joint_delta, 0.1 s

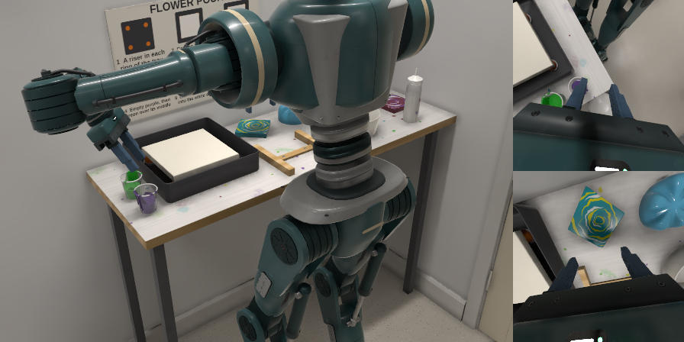R joints 78 34 -95 96 76 -78 64, 470 -136 110, 5 -1 -100, -1 -100 1, 79. L joints 68 90 -84 115 -68 84 -111, 274 351 170, -32 -38 -87, -75 66 -1, 41. Torso joints 460. Base. Camera -763 720 758, 71 -48 -51, -57 -82 -3

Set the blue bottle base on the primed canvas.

R499559499493501522437531 L458586461477621448462531 B500500500
